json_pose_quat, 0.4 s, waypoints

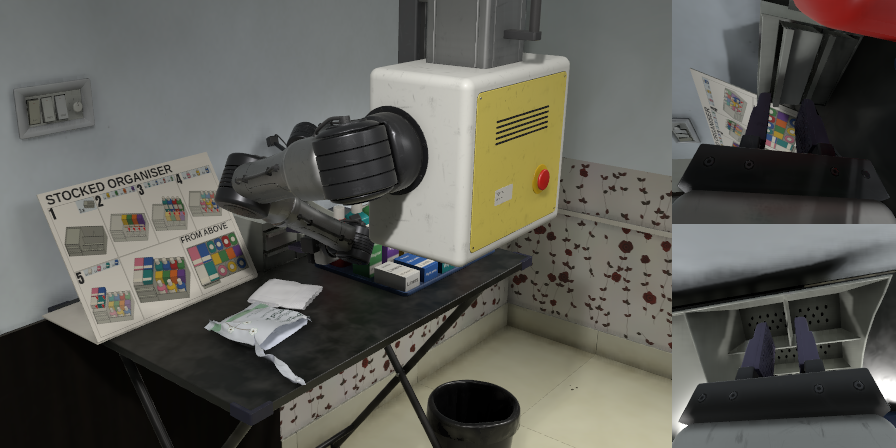R 730 -296 860, 49 0 -87, 1 -100 0, 26. L 523 -140 842, 99 1 -14, -14 0 -99, 30. Base. Camera -679 1087 1467, 63 -71 -33, -75 -66 -1
{"right": {"position": [0.730, -0.296, 0.860], "rotation": [0.000, -0.967, -0.006, -0.256], "gripper": 0.026}, "left": {"position": [0.523, -0.140, 0.842], "rotation": [0.467, -0.536, 0.531, -0.461], "gripper": 0.030}, "base": [0.000, 0.000, 0.000]}

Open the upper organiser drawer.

{"right": {"position": [0.740, -0.298, 0.836], "gripper": 0.021}, "left": {"position": [0.544, -0.139, 0.842], "rotation": [0.467, -0.536, 0.531, -0.462], "gripper": 0.025}}
